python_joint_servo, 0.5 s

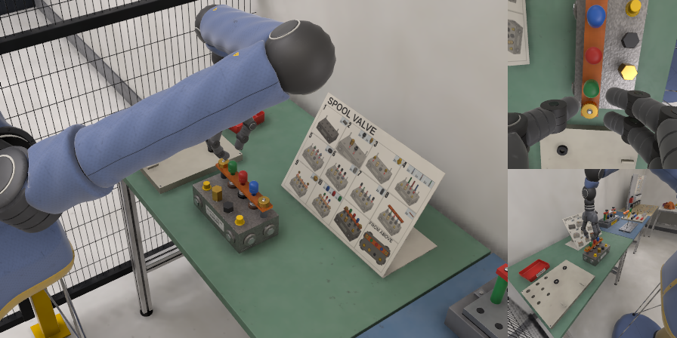R joints 125 36 -118 123 -69 20 1, 631 -156 178, 0 0 -100, -99 12 0, 28, tips 0 -26 176, 15 24 178, -15 24 178. Torso joints 669. Base. Camera -191 -1191 1174, 51 59 -63, 75 -66 0
arm.servo_j([2.186, 0.627, -2.063, 2.155, -1.209, 0.344, 0.019])
arm.gripper.move(0.028)
arm.move_thumb(0.000, -0.026, 0.176)
arm.move_index(0.015, 0.024, 0.178)
arm.move_middle(-0.015, 0.024, 0.178)
torso.move(0.669)
base.move(0.000, 0.000, 0.000)

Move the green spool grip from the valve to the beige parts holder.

arm.servo_j([2.155, 0.633, -2.076, 2.149, -1.201, 0.309, 0.006])
arm.move_index(0.015, 0.025, 0.178)
arm.move_middle(-0.015, 0.025, 0.178)
